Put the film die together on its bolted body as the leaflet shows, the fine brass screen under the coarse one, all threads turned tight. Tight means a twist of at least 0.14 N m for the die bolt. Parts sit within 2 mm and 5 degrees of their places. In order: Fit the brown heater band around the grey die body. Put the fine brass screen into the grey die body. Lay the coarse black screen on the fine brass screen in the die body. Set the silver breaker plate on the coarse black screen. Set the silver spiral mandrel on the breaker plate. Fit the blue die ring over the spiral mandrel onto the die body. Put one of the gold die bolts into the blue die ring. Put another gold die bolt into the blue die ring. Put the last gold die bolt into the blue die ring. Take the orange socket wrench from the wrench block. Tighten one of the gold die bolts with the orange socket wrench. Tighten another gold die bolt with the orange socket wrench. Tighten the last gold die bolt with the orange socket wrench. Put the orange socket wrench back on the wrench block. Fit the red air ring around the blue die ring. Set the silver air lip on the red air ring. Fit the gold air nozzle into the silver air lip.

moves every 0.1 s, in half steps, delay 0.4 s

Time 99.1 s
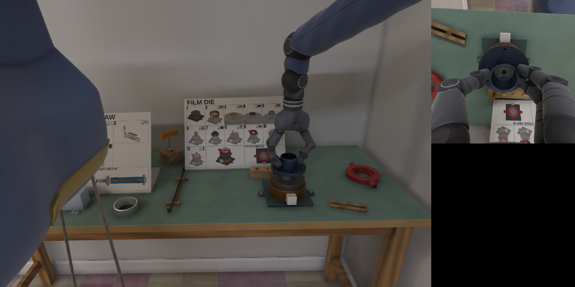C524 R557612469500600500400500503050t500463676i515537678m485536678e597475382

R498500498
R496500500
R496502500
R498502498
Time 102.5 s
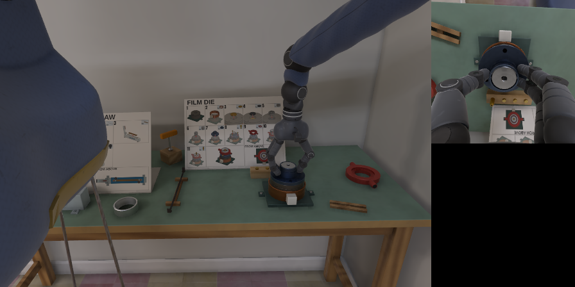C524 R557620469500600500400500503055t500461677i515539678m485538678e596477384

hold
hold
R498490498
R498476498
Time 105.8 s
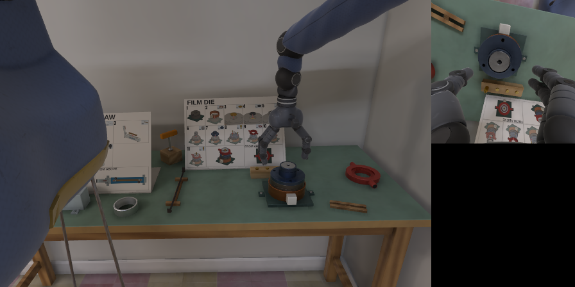C524 R553611475500600500401500489113t500428677i515566678m485563678e595474389

R487500515500488500500t500509500i500488493m500488488e490494525
R487500513500488500500t500510500i500488487m500487485e492496525
R487500513500490500500t500509500i500488484m500489489
R487500513500490500500t500512493i500489489m500489494
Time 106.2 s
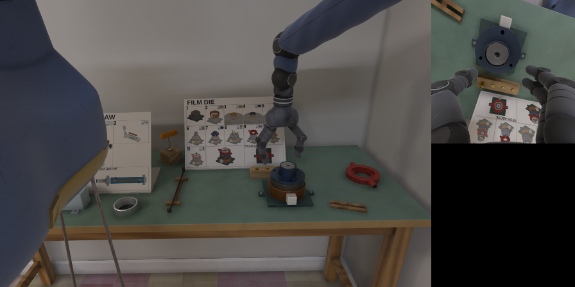C524 R551612478500600500402500480089t500438677i515552678m485548677e593475393

R487496515502490500500t500512488i500490494m500491498
R487502513500488500500t500512484i500490498m500494499
R487502515500488500500t500512488i500494500m500495500
R487500515500490500500t500509493i500495500
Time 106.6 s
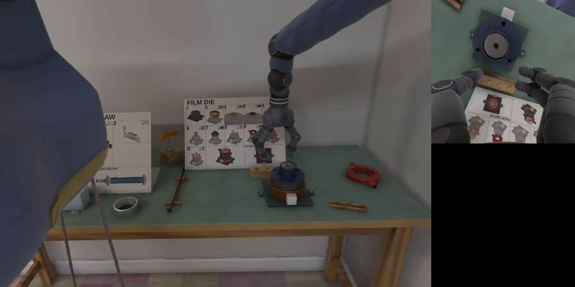C524 R548612482500600500404500472061t500450677i515535663m485532661e591474398

R487498515500490498500t500507498i500497500
R487498515502490498500t500505500
R487500515502488500500t500505500m500499500
R487500515500488500500m500499499
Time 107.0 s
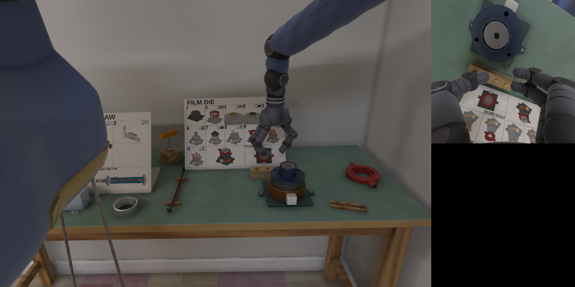C524 R546613485500600500407500464036t500466660i515525660m485524660e589474402

R487500515500490500500t500505498i500497498m500497498
R487502515500490500500t500501499i500499499m500499499
R489502513500488500500t500503499i500497499m500497499
R487500513500488500500t500500501i500501501m500501501
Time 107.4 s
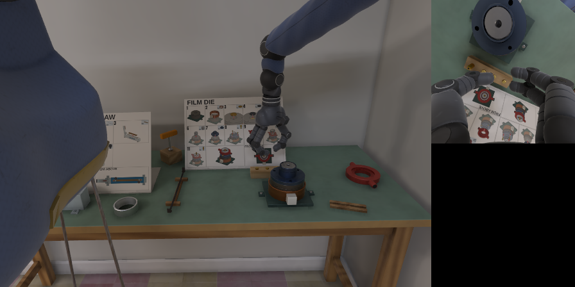C524 R543614489500600500410500456027t500473659i515523660m485523660e587474406

R487502513500490500500
R487502513500490500500t500500501i500502501
R487504513502488500500
R487504515502488500500
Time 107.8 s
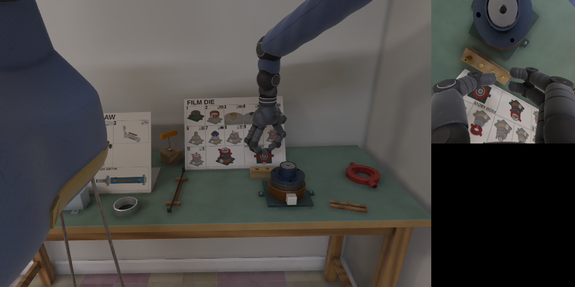C524 R541615492500600500414500449022t500476658i515520659m485521659e585475410

R489504513500490500500
R489504513500490500500
R487506511500488498500
R487506513500488498500e484502525
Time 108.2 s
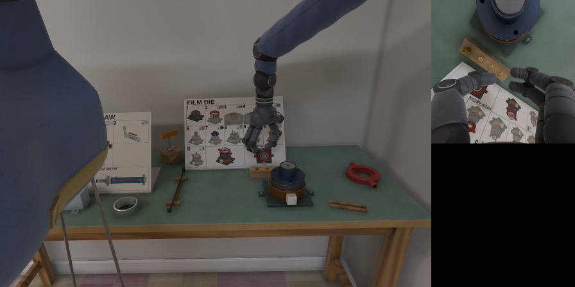C524 R538616496500600500419500441023t500476659i515522660m485522660e583475413

R489506513500490500500e486502519
R491508511500490500500e489508515
R489512509500490500500e489512515
R489510509502488500500e488510519
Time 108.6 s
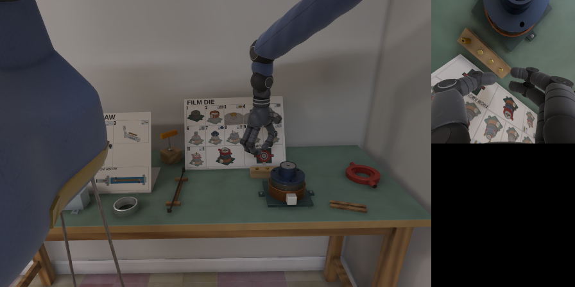C524 R536618499500600500424500435023t500476659i515522660m485522660e580476418

R491512507502488500500e491508513
R493510507500490500500
R494514505500490500500
R494514505500488500500
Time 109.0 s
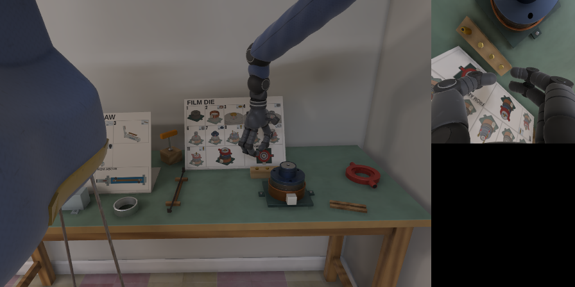C524 R534621502500600500430500429023t500476659i515522660m485522660e577477421

R496516502500490500500
R496516500502490500500
R496516498502492500500
R498516498
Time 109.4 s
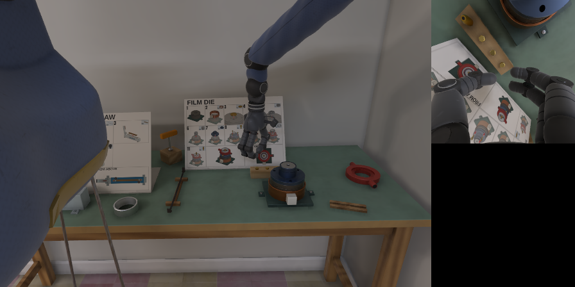C524 R533625503500600500436500423023t500476659i515522660m485522660e575478424

R498512498500500498500
hold
hold
hold
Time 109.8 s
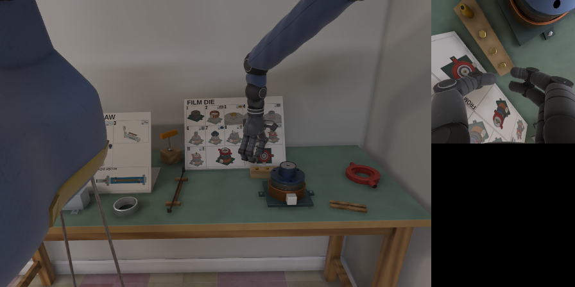C524 R533629504500600500441500419023t500476659i515522660m485522660e574480425

R498498498
R498502498
R498506500
R498508500
R498508498
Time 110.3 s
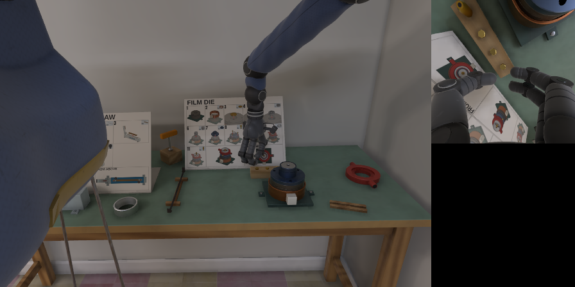C524 R533630504500600500441500419023t500476659i515522660m485522660e574481425

R498506498
R498506498
R498506498
R498506498
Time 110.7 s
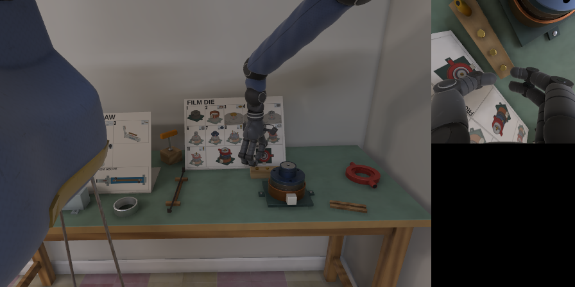C524 R533632504500600500441500419023t500476659i515522660m485522660e574482426

R498506500
R498506498
R498508498
R498508498
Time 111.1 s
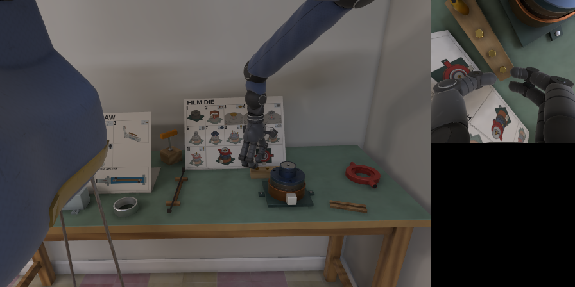C524 R533635504500600500441500419023t500476659i515522660m485522660e573483426

R498506498
R498506498
R498506498
R498506498
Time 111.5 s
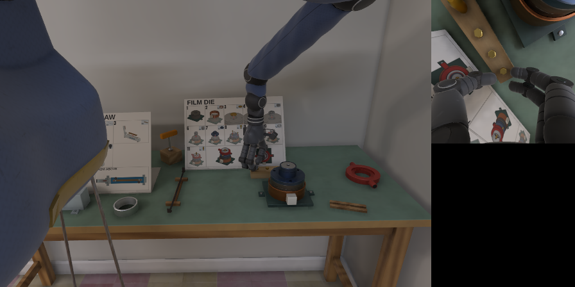C524 R533637504500600500441500419023t500476659i515522660m485522660e573485426

R498506498
R498496498
Rm500501501
hold
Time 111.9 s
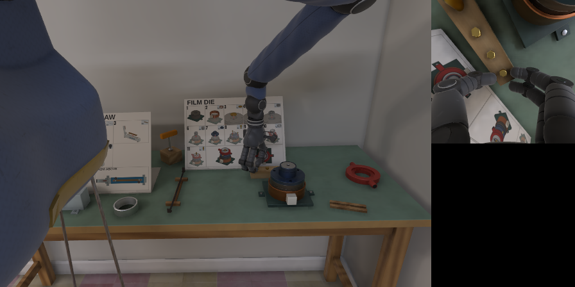C524 R533639504500600500441500419023t500476658i515522660m485522660e572486427

hold
hold
hold
Rt500505500i500495500m500495500
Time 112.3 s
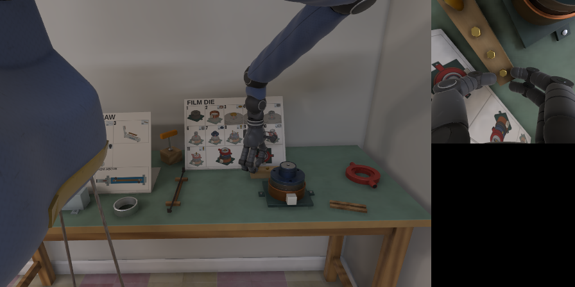C524 R533639504500600500441500419024t500476659i515522660m485522660e572486427

hold
Ri500495500
R498498498t500503500i500495500m500495500
Rt500503500i500495500m500495500
R498500498t500503500i500495500m500495500
Rt500503500i500495500m500495500
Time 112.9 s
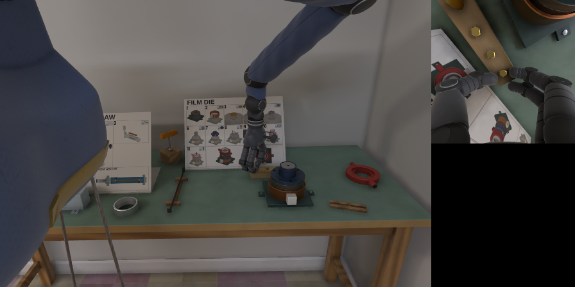C524 R533639504500600500441500419016t500480659i515519660m485518660e572486427

R498498500t500503500i500501500m500495500
Rt500501500m500495500
Rt500499500i500499500m500501500
Rt500501499i500496499m500500499
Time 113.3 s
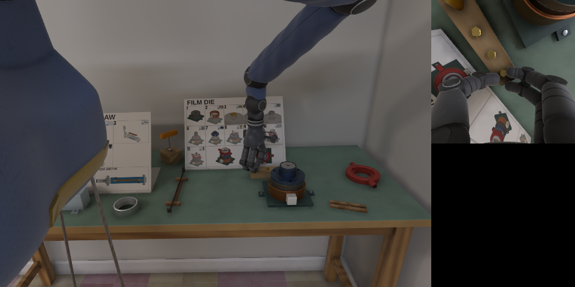C524 R533639504500600500441500419007t500483658i515514660m485513660e572486427

Rt500502499m500500499
hold
Rt500503499i500497499m500498500
Ri500496499m500498500
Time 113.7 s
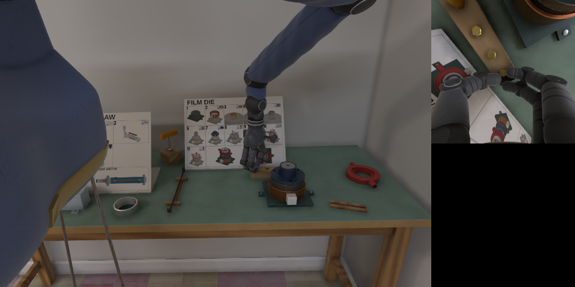C524 R533639504500600500441500419004t500484658i515514660m485509659e572486427

Rt500504498
Rt500505498i500495498m500498499
R498494498
R496486498t500506497i500493498m500498499
R496480498
R498474498
